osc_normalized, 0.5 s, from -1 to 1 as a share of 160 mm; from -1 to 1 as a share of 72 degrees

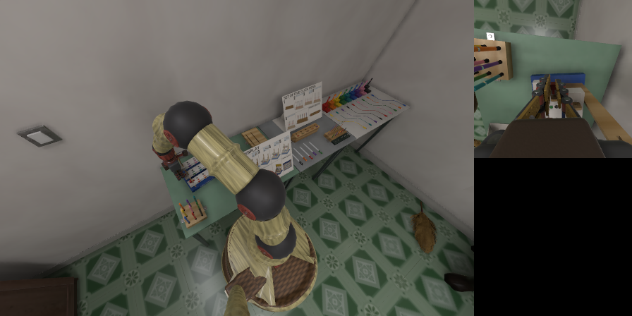R 601 167 133, 1 0 -100, 100 6 1, 11. Camera 38 152 969, 46 -33 -82, -58 -82 0

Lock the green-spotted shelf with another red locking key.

[0.022, -0.058, -0.020, 0.000, 0.000, 0.000, 1.00]
